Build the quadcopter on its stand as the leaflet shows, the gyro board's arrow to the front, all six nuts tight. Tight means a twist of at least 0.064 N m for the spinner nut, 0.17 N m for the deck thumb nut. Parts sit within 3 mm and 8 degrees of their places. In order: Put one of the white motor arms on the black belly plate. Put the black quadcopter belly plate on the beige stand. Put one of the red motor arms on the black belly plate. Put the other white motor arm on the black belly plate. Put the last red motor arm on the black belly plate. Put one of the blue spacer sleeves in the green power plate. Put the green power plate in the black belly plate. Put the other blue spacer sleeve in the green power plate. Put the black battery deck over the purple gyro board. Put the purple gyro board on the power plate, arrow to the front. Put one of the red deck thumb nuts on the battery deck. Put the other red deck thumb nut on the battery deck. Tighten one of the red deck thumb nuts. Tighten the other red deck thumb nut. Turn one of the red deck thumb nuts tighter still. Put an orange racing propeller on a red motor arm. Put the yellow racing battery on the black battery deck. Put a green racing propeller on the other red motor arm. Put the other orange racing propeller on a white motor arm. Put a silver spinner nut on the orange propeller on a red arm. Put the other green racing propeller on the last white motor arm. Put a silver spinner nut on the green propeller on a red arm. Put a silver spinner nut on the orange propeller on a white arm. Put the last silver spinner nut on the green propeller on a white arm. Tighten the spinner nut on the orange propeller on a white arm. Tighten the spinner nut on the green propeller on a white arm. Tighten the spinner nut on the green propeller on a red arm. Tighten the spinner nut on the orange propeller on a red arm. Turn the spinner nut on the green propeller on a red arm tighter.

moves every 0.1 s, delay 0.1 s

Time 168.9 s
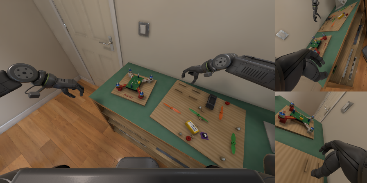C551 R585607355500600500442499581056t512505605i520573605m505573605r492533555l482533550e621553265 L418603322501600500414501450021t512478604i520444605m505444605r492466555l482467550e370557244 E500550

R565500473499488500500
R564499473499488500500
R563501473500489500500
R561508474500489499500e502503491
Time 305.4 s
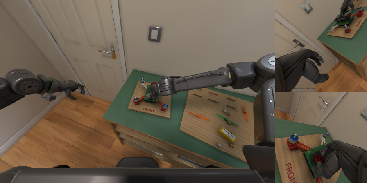C551 R522623336499600498508502600011t514523591i515555592m505537555r492536549l482534544e591547298 L420604322500600500450500413032t513483604i520438605m505438605r492466555l482468550e370559238 E500550

R500500498501549499500t501505498i501495498e449480520
Rt500499500i501500500m500500501r500500501l500500501e466481511
R501500500501494499500i500501500m500500501r500500501
R501501500500467499500t501498500i500502500e519490490
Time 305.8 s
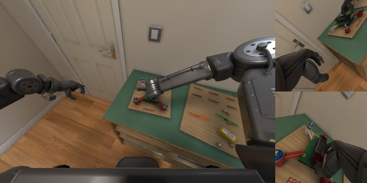C551 R522623336499600500536501593012t513522590i516555592m505537555r492535549l481534545e579541302 L420604322500600500450500413032t513483604i520438605m505438605r492466555l482468550e370559238 E500550

R501501500500449499500t501497500i500503500e541504482
R502500499500442500500t500495501i500504500e549514477
R501499499500440500500t500496500e545517477
R501499500501440501500t500498500i499503500m500500503r500499502l500500501e538514478
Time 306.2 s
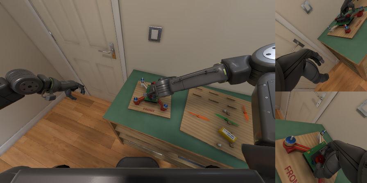C551 R522623336501600498464502593019t514517591i515560592m505537556r492535550l481534545e593543296 L420603322500600500450500413032t513483604i520438605m505438605r492466555l482468550e370559238 E500550

R501499500501445501500m500500505r500498503e525509484
R501498500501451502500t500501500i499501500l501498503
R500498500501456501500m500500504r500499503e500491498
R500498502501458501500l501499502e503511500
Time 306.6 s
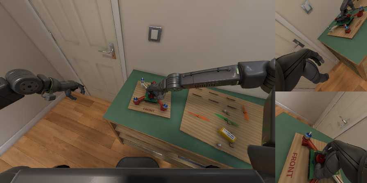C551 R522623336501600499422502562019t514518591i514561592m505537561r492533553l482533548e598543292 L420604322500600500450500413032t513483604i520438605m505438605r492466555l482468550e370559238 E500550

R499498502501459501500l500500502
R500499500500457502500r500500501
R500499499500451502500
R499499498500445501500r500501501
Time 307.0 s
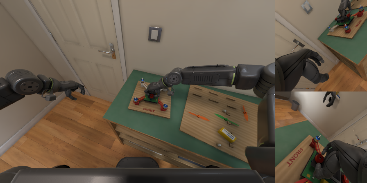C551 R522623336502600500401502516018t514518591i514561592m505537562r492533555l482533550e599554292 L420604322500600500450500413032t513483604i520438605m505438605r492466555l482468550e370559238 E500550

R499499498500441501500
R499499498499440501500e463516524
R499499498499440501500e457505525
R499499498500444501500e453491525
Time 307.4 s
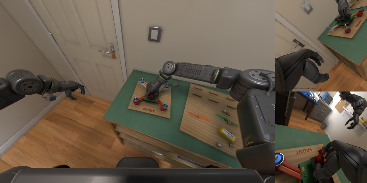C551 R521623336500600500415500447018t514518591i514561592m505537562r492534555l482533550e589561299 L420604322500600500450500413032t513483604i520438605m505438605r492466555l482468550e370559238 E500550

R499499498500462500500
hold
R501499499500494499500
R502499499
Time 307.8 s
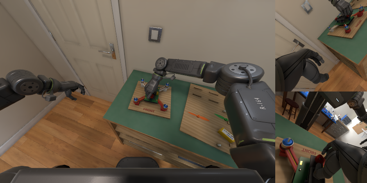C551 R521623336500600500437499422018t514518591i514561592m505537562r492534555l482533550e581559303 L420604322500600500450500413032t513483604i520438605m505438605r492466555l482468550e370559238 E500550

hold
Rt500503500i500497500
Rt500505500i500495500
R501500499501501500500i500495500
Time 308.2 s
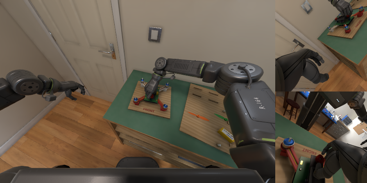C551 R521623336500600500437500422015t514520591i514558592m505537562r492534555l482533550e581559303 L420604322500600500450500413032t513483604i520438605m505438605r492466555l482468550e370559238 E500550

R501500499501502500500i500495500
Ri501495500
R502499499500502500500t500498500i500499500
R502499499500507500500t500504498i501494497m500500499r500500499l500500499
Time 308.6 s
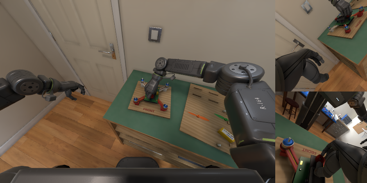C551 R521623336500600500436500423012t514522591i515555592m505537562r492534555l482533550e581559303 L420604322500600500450500413032t513483604i520438605m505438605r492466555l482468550e370559238 E500550

R502500500500526500500t501510496i502489494m500500497r500500497l501500498e519495492 Le500500502
R502500500500546500500t502513494i503486492
R503500500500561500500m500500497l501500498e539484478
R503500500500566500500t502515494i503485493m500500497r500500498l500500498
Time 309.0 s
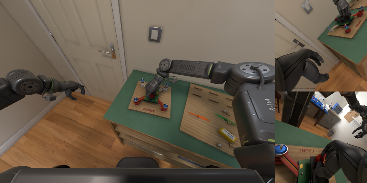C551 R521623336502600500409502459010t514523590i516554591m505537559r492534553l483533548e590555299 L420604322500600500450500413032t513483604i520438605m505438605r492466555l482468550e370559238 E500550

R503500499500566501500r500500498
R502500498500563501500t502514494m500500497r500500498l500500498e508450486
R501500497500550502500r500500498
R501500496500536502500
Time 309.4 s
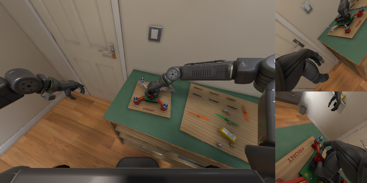C551 R521623337502600500405502531009t512524590i523553592m505537556r492534550l482533546e594540294 L420603322500600500450500413032t513483604i520438605m505438605r492466555l482468550e369559238 E500550

R501500497500527501500t505514493i495485491m500500498r500500498l500501498e472457502
R501501496500523500500
R500501496500521500500t506514493m500501498r500501498
R500501497500522501500
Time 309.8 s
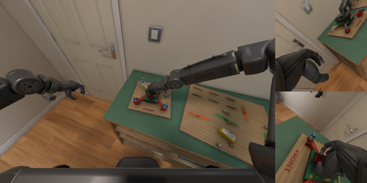C551 R522623336501600499419501558009t513524590i518554592m505537554r492534548l482534544e590530294 L420604322500600500450500413032t513483604i520438605m505438605r492466555l482468550e370559238 E500550

R501501497500534500500e532550496
R501501498501549500500
R501501498501562500500
R501501498502567500500e477523520
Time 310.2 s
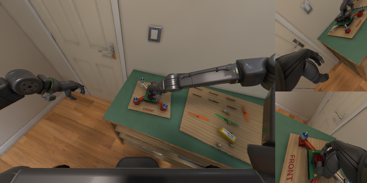C551 R522623336501600498467502594010t514524590i518554592m505538553r492535548l482534544e596545294 L420604322500600500450500413032t513483604i520438605m505438605r492466555l482468550e369559238 E500550

R500501498502568500500e460505526
R499501498502566500500t504512495i500485492r500501500l500501499e443486528
R499500499501549500500t502505498i499494497l500501500e449479520
R500500499501525499500t500499500i500501500r500499500l500500501
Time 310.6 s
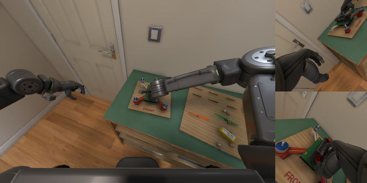C550 R522623336499600499531501595010t514524590i517554592m505538553r492535548l482535543e582543302 L420604322500600500450500413032t513483604i520438605m505438605r492466555l482468550e370559239 E500550

R500500500501491499500r500499500l500499501e497485498
R501501500500462499500t500498500i501502500l500499500
R501501500500443500500t500497500i500503500e544506480
R502501500500435500500t499495501i500505500e553518475
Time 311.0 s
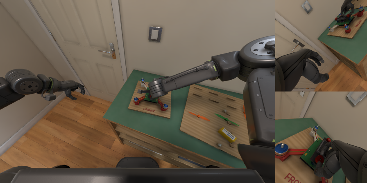C551 R522623336500600499503501600013t514521590i518557592m505538553r492534548l482534544e586540299 L420604322500600500450500413032t513483604i520438605m505438605r492466555l482468550e370559238 E500550

R502500500500433501500t499494501i498505500m500499504r500500502l501499503e547518475
R502499499500433501500t500497500m500500505r500500505e534510479
R500498499501439502500i498501499m500500505r500500504
R499497501502448502500t500501499i498500499m500500505l500501503e504496496
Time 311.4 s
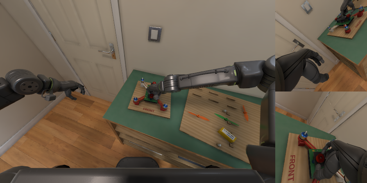C551 R522624335502600497431503572020t513517591i516561592m505538557r492534552l482533546e598544292 L420604322500600500450500413032t513483604i520438605m505438605r492466555l482468550e369559238 E500550

R499497503502456502500t500501500m500499504r500500502l500500503e506512498
R500498503501456502500m500499503
R500499500500450501500
R500499499500442502500m500500501r499500502l500500501
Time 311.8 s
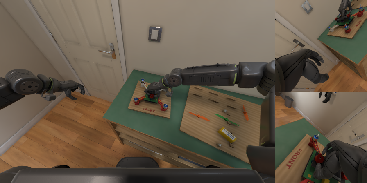C551 R522623337503600500403503525019t513517591i514561591m505537562r492534553l482533549e600551292 L420604322500600500450500413032t513483604i520438605m505438605r492466555l482468550e370559238 E500550

R499499497499436502500e476534519
R498499497499433502500
R497499497499432502500r500500501e453512528
R498499498500438501500e451498526
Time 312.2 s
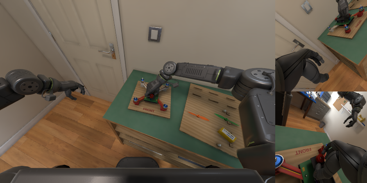C551 R521623336501600500414501450019t513518591i514561591m505537562r491534555l482533550e590561299 L420604322500600500450500413032t513483604i520438605m505438605r492466555l482468550e370559238 E500550

R499498498500459500500
hold
R502500499500494499500
hold
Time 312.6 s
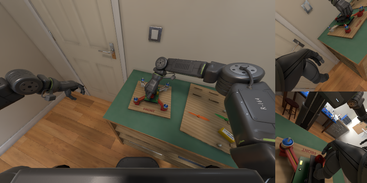C551 R521623336500600500437500422019t513518591i514561591m505537562r491534555l482533550e582559303 L420604322500600500450500413032t513483604i520438605m505438605r492466555l482468550e370559238 E500550

R502500499
Rt501504500i500496500
Rt501505500i500495500e498495501
R501500499501501500500
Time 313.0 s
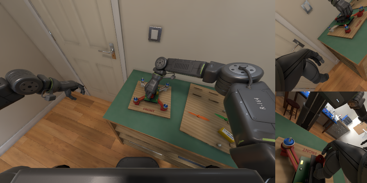C551 R521623336500600500437500422015t514520591i514558591m505537562r491534555l482533550e581559303 L420604322500600500450500413032t513483604i520438605m505438605r492466555l482468550e370559238 E500550

R501499499501502500500i500495500e497492501 Le500499502
R501500499500502500500t500502500i500500501e498492500
R501499499500502500500t500501499i501497499
R501499500500508500500t501507497i502491496m500500498r500500498l500500498
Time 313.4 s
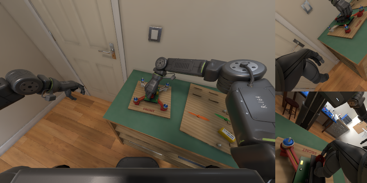C551 R521623336500600500435500424012t514522591i514557592m505537562r491534555l482533550e581556304 L420604322500600500450500413032t513483604i520438605m505438605r492466555l482468550e370559238 E500550

R501500500500528500500t501512494i502486492m500500497l501500498
R502500500500548500500t501511495i502487493r500500497
R503500500500561500500t501514494i503485493m500500497l501501498
R503500500500566501500r500500498e537479476
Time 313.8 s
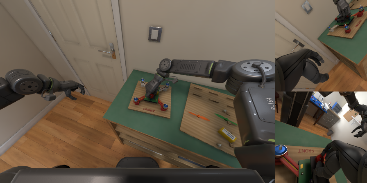C551 R521623336502600500408502460011t514523590i515555591m505537559r492534553l482533548e590554299 L420604322500600500450500413032t513483604i520438605m505438605r492466555l482468550e370559238 E500550

R503500500501568501500m500500497r500500498l500500498
R502501499501563501500r500500498l500500498e502445488
R502500499500548502500
R502500498500532502500m500500498r500500498l500500498
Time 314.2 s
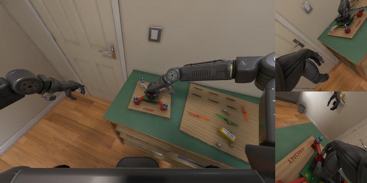C550 R521623337502600500406502533011t514523590i515555591m505537556r492534550l482534545e593539295 L420604323500600500450500413032t513483604i520438605m505438605r492466555l482468550e370559239 E500550

R502500499500523501500e476464501
R502501498500519500500e485480500
R501501498499518500500m500501498r500501498l500501499
R501501498500518501500
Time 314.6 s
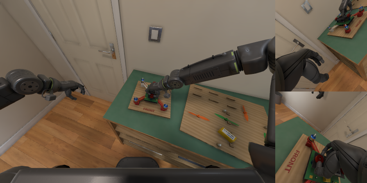C551 R522623336501600499417501556011t514523590i515556592m505537554r492534549l482534544e589529294 L420604322500600500450500413032t513483604i520438605m505438605r492466555l482468550e370559239 E500550

R501501498500521500500
R502501498500535500500e532553496
R503501499501551499500
R503501499501563500500
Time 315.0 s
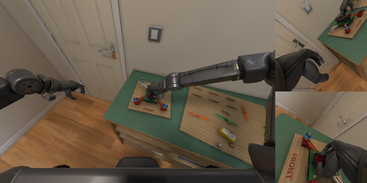C551 R521623336501600498444502583011t512523590i515556592m505538553r492535548l482534543e597543293 L420604322500600500450500413032t513483604i520438605m505438605r492466555l482468550e370559238 E500550

R503501499502568500500t504514495i502484492r500501499l500501499e477522520
R501501499501568500500e455498527
R501501499501564499500t502511496i502488494e442477527
R501501499501545499500t500504499i501496499r500500501l500499501e450475519
